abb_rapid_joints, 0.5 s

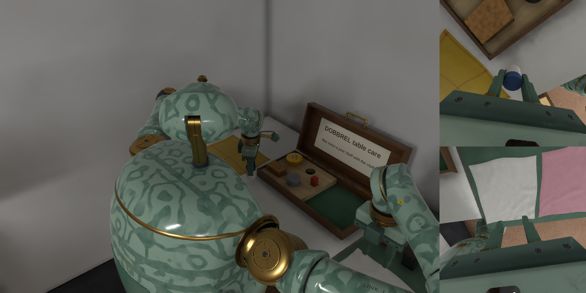R joints 141 81 -112 138 -114 122 -165, 314 -323 214, 0 -1 -100, 0 -100 1, 40. L joints 103 53 -104 112 118 -96 35, 454 246 77, -1 1 -100, -80 -61 0, 35. Torso joints 300. Base. Camera -289 -575 923, 49 67 -56, 77 -63 -7
T_ROB_R: MoveAbsJ [141.1,81.1,-112.2,138.4,-113.5,122.3,-164.6], vmax, fine, tool0;
T_ROB_R: g_MoveTo 40.0;
T_ROB_L: MoveAbsJ [103.3,52.8,-103.8,112.2,118.0,-95.9,35.5], vmax, fine, tool0;
T_ROB_L: g_MoveTo 34.7;
Set_torso [299.7];
Set_base [0.0,0.0,0.0];

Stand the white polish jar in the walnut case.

T_ROB_R: MoveAbsJ [141.1,81.1,-112.2,138.5,-113.5,122.3,-164.5], vmax, fine, tool0;
T_ROB_L: MoveAbsJ [104.2,36.9,-99.7,90.9,125.6,-101.4,24.0], vmax, fine, tool0;
T_ROB_L: g_MoveTo 24.8;
Set_base [0.1,0.0,0.0];
